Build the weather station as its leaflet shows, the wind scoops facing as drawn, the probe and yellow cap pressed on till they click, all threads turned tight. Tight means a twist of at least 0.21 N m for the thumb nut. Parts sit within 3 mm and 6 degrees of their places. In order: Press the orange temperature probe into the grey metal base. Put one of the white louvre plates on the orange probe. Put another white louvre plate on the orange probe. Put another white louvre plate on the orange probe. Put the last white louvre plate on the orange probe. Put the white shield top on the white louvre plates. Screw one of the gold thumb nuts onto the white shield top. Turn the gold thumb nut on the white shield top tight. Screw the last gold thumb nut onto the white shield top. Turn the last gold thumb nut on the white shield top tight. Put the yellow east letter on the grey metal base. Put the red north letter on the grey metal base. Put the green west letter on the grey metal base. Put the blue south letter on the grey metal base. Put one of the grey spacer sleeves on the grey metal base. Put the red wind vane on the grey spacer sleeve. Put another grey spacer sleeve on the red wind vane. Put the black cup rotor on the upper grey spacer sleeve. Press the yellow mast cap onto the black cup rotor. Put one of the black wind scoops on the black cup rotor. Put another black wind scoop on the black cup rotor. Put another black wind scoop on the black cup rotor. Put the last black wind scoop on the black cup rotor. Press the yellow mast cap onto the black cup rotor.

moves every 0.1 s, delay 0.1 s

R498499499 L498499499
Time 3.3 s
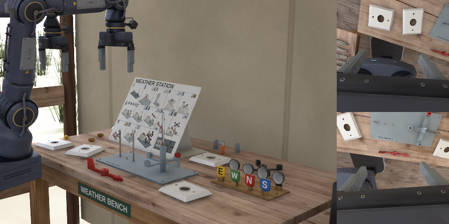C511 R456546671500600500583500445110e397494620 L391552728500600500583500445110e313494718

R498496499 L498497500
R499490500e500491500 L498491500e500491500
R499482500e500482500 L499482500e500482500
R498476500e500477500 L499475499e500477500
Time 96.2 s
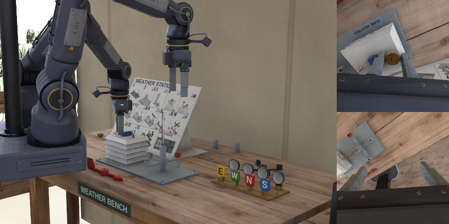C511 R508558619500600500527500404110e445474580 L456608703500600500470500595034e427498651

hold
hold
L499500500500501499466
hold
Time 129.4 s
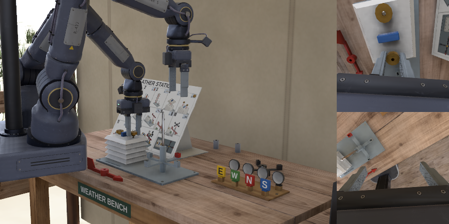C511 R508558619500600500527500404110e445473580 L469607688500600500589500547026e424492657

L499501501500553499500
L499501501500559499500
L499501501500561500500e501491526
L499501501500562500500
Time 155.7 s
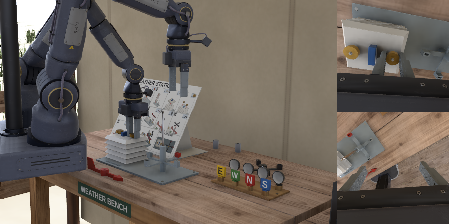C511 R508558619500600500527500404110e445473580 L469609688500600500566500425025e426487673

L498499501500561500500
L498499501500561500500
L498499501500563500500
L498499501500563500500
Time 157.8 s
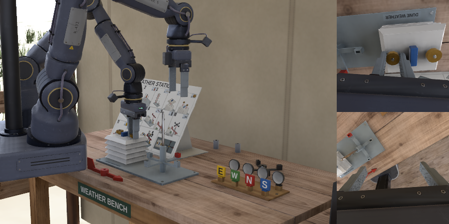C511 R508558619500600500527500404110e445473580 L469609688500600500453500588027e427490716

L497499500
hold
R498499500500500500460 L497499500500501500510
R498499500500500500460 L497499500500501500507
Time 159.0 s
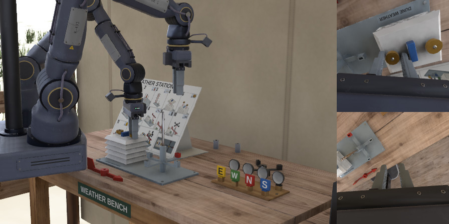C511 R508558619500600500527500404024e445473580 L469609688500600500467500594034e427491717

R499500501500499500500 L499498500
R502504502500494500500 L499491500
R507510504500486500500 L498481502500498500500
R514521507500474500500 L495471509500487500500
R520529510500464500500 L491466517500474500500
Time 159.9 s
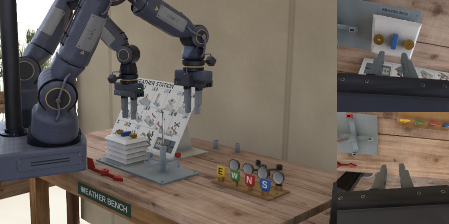C511 R521576625500600500585500447024e462479585 L464592699501600500420501560034e411481719

R527536513500454500500 L484480531500452501500
R527537512500454500500 L484479532500451501500
R527537512500454499500 L484480531500452501500e475490495
R526537512501455499500 L484480531500452500500
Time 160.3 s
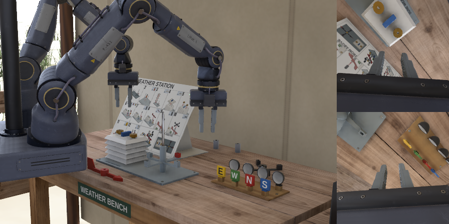C511 R533592630499600500599501510024e478491589 L458584712500600500400500494034e398476719

R525538511501456499500 L485479531501451500500
R522536510500461499500 L485480531501452501500
R515530507500473499500 L485480531500451500500
R507521504500487500500 L484480531500451500500
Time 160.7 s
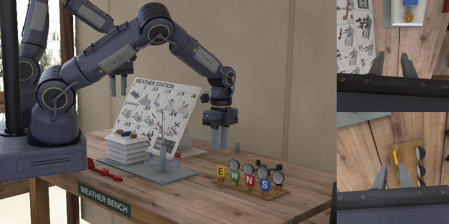C511 R543607635500600500577500564024e491505591 L452575725500600500427500432034e388473718

R501510500 L483479531500451500500
L484479531500451500500
L484480531500451500500
R499499500 L485480531500452501500
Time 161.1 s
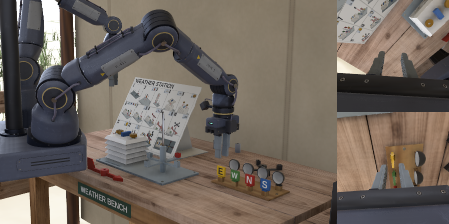C511 R544611635499600500573500568024e494510592 L446567738501600500489500401034e379472718

L485481530500453501500
L486482528500456500500
L488486521501466500500
L492490515501476500500
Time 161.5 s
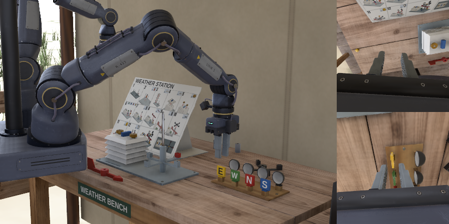C511 R544611635500600500573500568024e494510592 L440559750500600500552499414034e375471718

L496495506500489500500
L498498502500496500500
hold
hold
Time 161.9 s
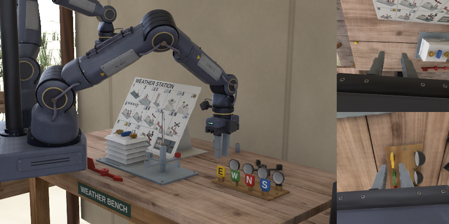C511 R544611635500600500573500568024e494510592 L439558752500600500564500423034e373471718

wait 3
L500500499
hold
L499499499
hold
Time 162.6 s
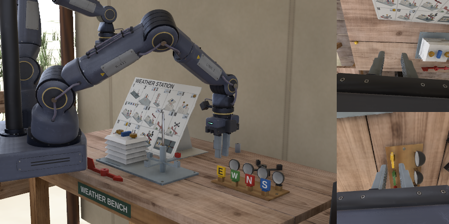C511 R544611635500600500573500568024e494510592 L439558752500600500564500423034e374471718

hold
R499507499
R499515499
R499524499
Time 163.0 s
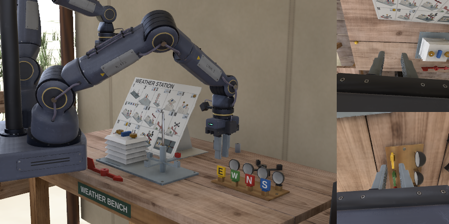C511 R544613635499600500573500568024e494510592 L439558752500600500564500423034e373471718

R499527499
R499524499
R499518500
R500508500
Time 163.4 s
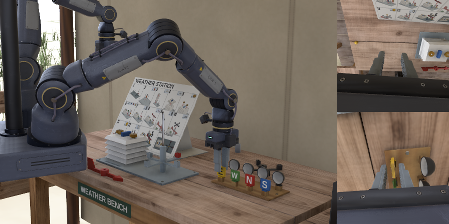C511 R544624635499600500573501568024e497516593 L439558752500600500564500423034e373471718

R499502500
R499499500
hold
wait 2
R499499500500500499476
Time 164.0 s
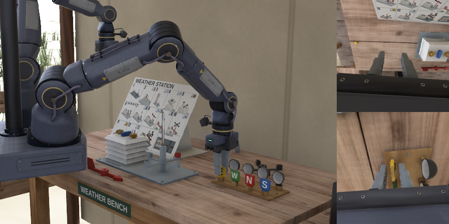C511 R544625635500600500573500568024e498517594 L439558752500600500564500423034e373471718

hold
hold
hold
hold
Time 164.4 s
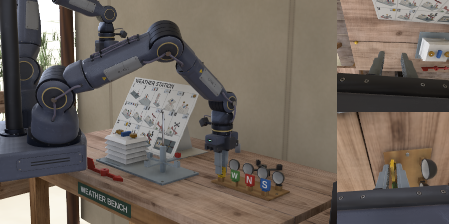C511 R544625635500600500573500568007e498517594 L439558752500600500564500423034e373471718

hold
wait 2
R499492499
R498484500
R494474501
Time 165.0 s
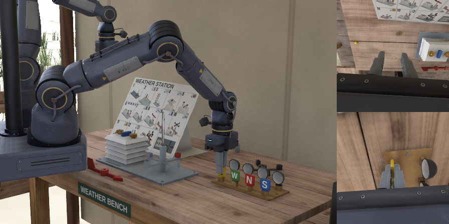C511 R544624635500600500573500568005e497517594 L439558752500600500564500423034e373471718

R485469504
R468472509e485474495
R452478514
R444481517
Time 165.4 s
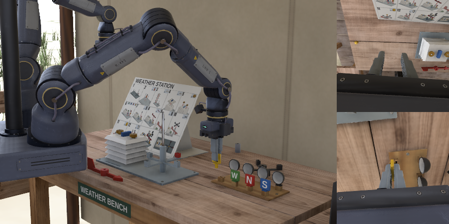C511 R537613637501600500573500568005e492507592 L439558752500600500564500423034e373471718

R443482517500500501500
R447488515
R456496512
R472505508
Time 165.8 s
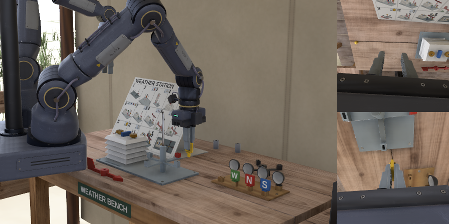C511 R515607644501600500573500568005e484496593 L439558752500600500564500423034e374471718

R489511503
R497510500
hold
hold
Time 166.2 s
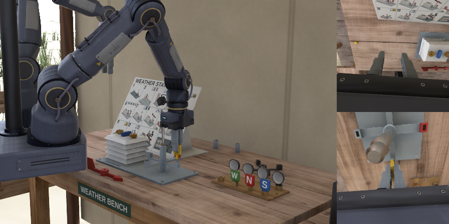C511 R508610646500600500573500568005e484495596 L439558752500600500564500423034e374471718

hold
R500503500
R500506500
R499508500
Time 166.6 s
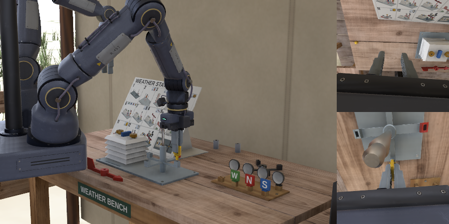C511 R508611646500600500573500568005e484496596 L439558752500600500564500423034e374471718

R499508500
R499509499
R499508499
R499505499
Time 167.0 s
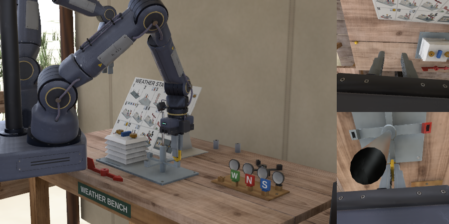C511 R508615646500600500573500568005e486498597 L439558752500600500564500423034e374471718

hold
hold
R499501499500500500519
hold
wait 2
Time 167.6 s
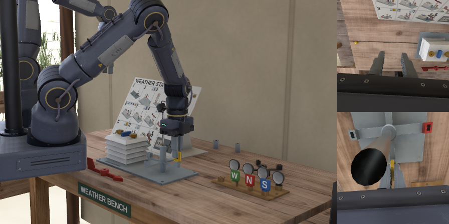C511 R508615646500600500573500568008e486498598 L439558752500600500564500423034e374471718

hold
hold
R499495500
R499486500
R506477496
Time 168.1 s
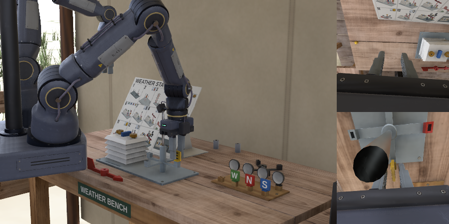C511 R508615646500600500573500568024e486498598 L439558752500600500564500423034e374471718

R517472489
R532477481
R547488472
R556499466
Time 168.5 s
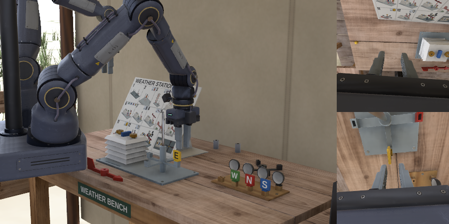C511 R515605642500600500573500568024e483495592 L439558752500600500564500423034e374471718

R558503465
R559503464
R560502464
R557503466
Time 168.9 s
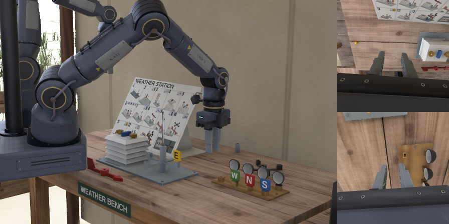C511 R539606628500600500573500568024e489503586 L439558752500600500564500423034e374471718

R553504469
R542508475
R524512486
R509512494
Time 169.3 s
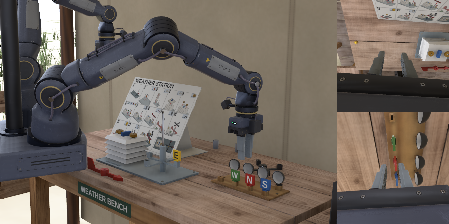C511 R561608615499600500573500568024e496516585 L439558752500600500564500423034e373471718

R502506499
R500501500
hold
hold
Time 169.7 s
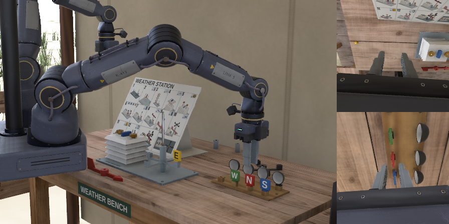C511 R563611614500600500573500568024e498520586 L439558752500600500564500423034e373471718

hold
hold
R499498501
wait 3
R498506500
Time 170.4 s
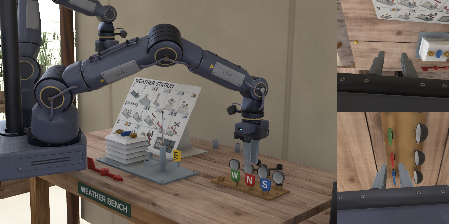C511 R563611614500600500573500568024e498519586 L439558752500600500564500423034e373471718

R498515500
R499524500
R499527500
R499525500
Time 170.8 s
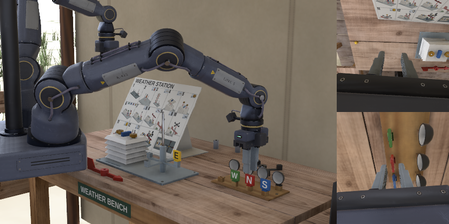C511 R563618614500600500573500568024e499522586 L439558752500600500564500423034e374471718

R499517500
R499508500
hold
hold
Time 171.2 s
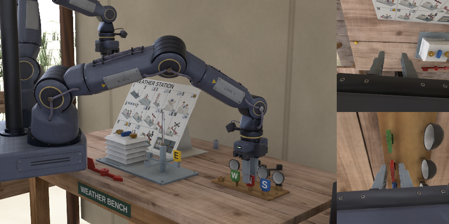C511 R563625614500600500573500568024e501527587 L439558752500600500564500423034e373471718

R499499500500500500476
hold
hold
hold
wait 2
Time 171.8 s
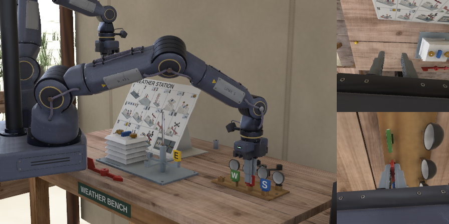C511 R563625614500600500573500568005e501527587 L439558752500600500564500423034e373471718

hold
hold
R499492500
R498483500
R495471504e494485496
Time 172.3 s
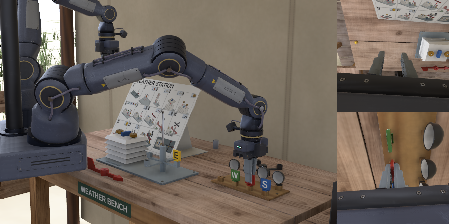C511 R563624614500600500573500568005e500527587 L439558752500600500564500423034e373471718

R489465511
R478464523
R466467535
R459475542
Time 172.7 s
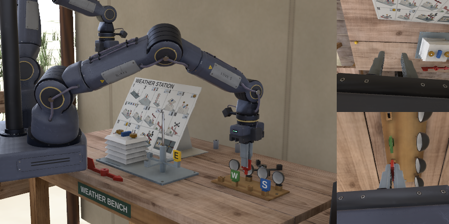C511 R559611619500600500573500568005e497517586 L439558752500600500564500423034e373471718

R457482544
R455490546
R455496545
R454499547
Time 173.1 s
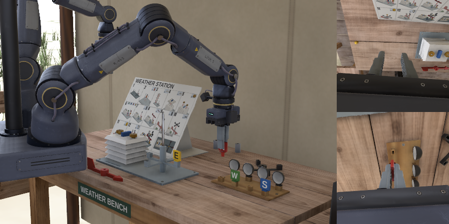C511 R542604636500600500573500568005e491505592 L439558752500600500564500423034e373471718

R456499545
R454500546
R455500546
R459504542
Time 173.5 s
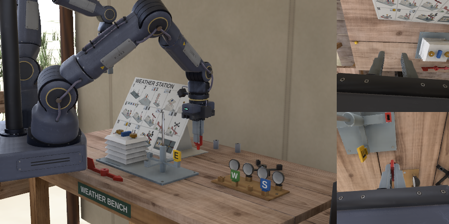C511 R523604656500600500573500568005e488500601 L439558752500600500564500423034e373471718

R465508535
R477513522
R490514510
R498510502
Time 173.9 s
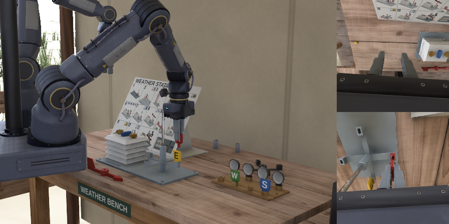C511 R509607670500600499573500568005e487500612 L439558752500600500564500423034e373471718

hold
hold
R499499499
R499500499
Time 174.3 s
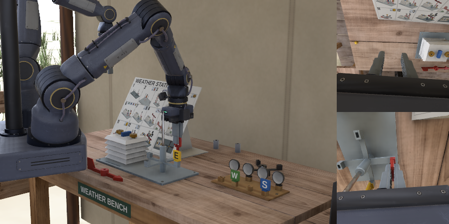C511 R509610671500600500573500568005e488501614 L439558752500600500564500423034e373471718

R500503499
R500506499
R500508499
R499509499
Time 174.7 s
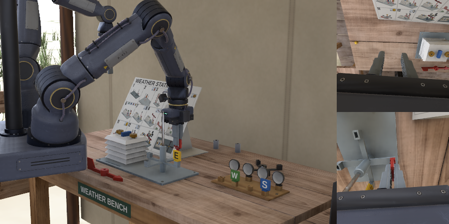C511 R509611671500600500573500568005e488502614 L439558752500600500564500423034e373471718

R499509499
R499508500
hold
hold
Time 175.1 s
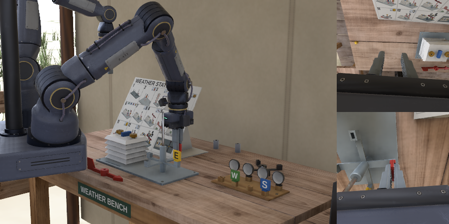C511 R509615671500600500573500568005e489504615 L439558752500600500564500423034e373471718

hold
R499500499500500500519
hold
hold
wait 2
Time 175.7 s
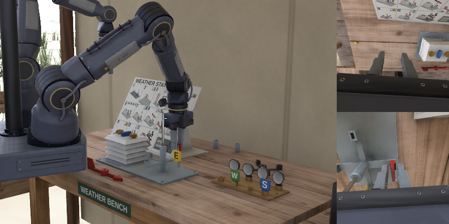C511 R509615671500600500573500568024e490504615 L439558752500600500564500423034e373471718

hold
R499495500
R499488500
R502479497500505500500
R506470492500513500500e492486486
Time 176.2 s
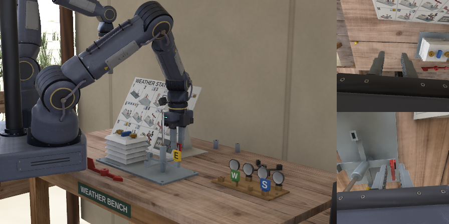C511 R509613671500600500573500568024e489503615 L439558752500600500564500423034e373471718

R512473486500525500500e492486485
R517487481500536500500e494491489
R521498477500543500500
R522501476500546500500
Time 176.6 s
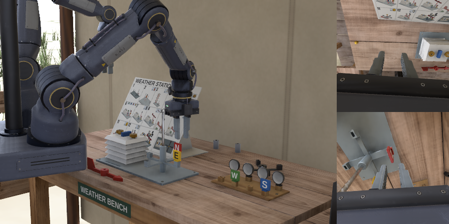C511 R513604666500600500591500541024e486498610 L439558752500600500564500423034e373471718

R522501476500546500500
R521501476500545500500
R521500476500545499500
R522500476500545499500
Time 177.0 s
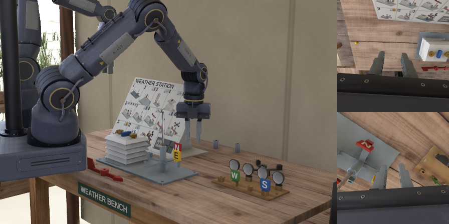C511 R523605656499600500597501476024e485497608 L439558752500600500564500423034e373472718

R522501477500544500500
R521501476500545500500
R521501476500545500500
R522500476500546500500
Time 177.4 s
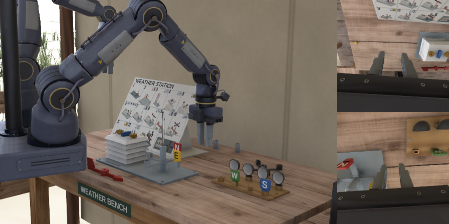C511 R532605647500600500563500423024e485497608 L439558752500600500564500423034e373472718

R521501477500545500500
R521501477500546500500
R521501476500546500500
R522501475500546500500
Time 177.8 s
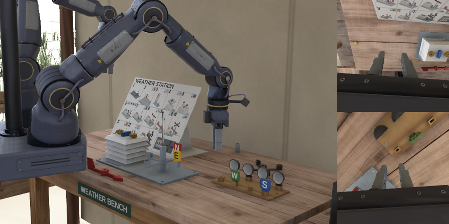C511 R541606637500600500503500400024e486499609 L439558752500600500564500423034e373472718

R521502476500545500500
R520504478500543500500
R516507482499535499500
R510512488499522499500
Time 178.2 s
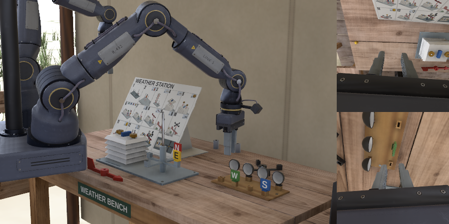C511 R550607628499600501442500418024e489502610 L439558752500600500564500423034e373472718

R504511495500510500500
R501506498
hold
hold
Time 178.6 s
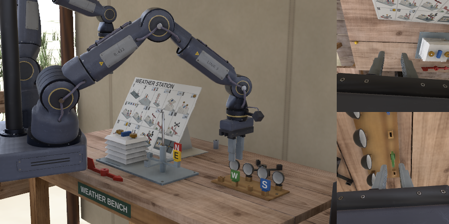C511 R554611625500600500426500432024e492506611 L439558752500600500564500423034e373472718

hold
R499507500
R499515500
R499524499
R500527499
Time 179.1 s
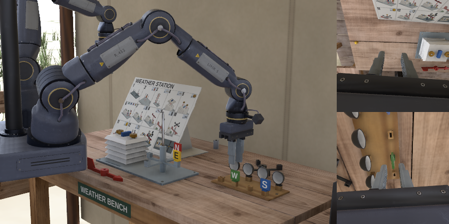C511 R553614624500600500427500432024e493508611 L439558752500600500564500423034e373472718

R499524500e509516499
R499518500
R499509499
hold
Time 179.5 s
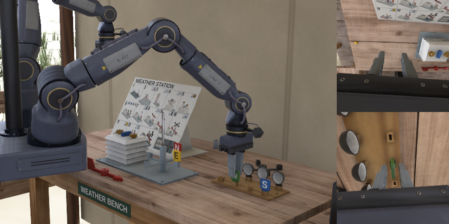C511 R554624624499600500427500432024e496514611 L439558752500600500564500423034e373472718

hold
hold
R499499500500500499476
hold
R499499500500500500500
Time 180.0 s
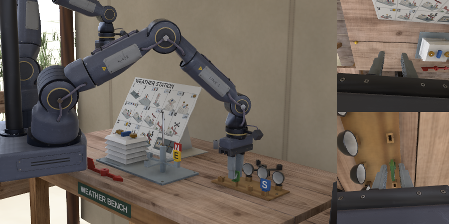C511 R554625624500600500427500432024e496514611 L439558752500600500564500423034e373472718

hold
hold
hold
hold
